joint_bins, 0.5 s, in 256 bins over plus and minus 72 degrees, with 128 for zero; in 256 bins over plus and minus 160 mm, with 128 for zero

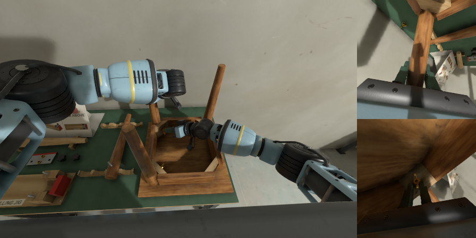R joints 74 25 -78 83 68 -23 18, 570 32 80, 40 76 -52, -64 64 44, 17. L joints 118 6 -108 77 56 -97 117, 631 105 249, 53 53 -66, -71 70 0, 37. Torso joints 444. Base. Camera 169 -3 615, 66 -3 -75, -5 -100 0

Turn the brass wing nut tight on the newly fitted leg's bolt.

112 122 146 150 58 96 145 0 128 128 128 128 128 128 128 63 128 128 128 128
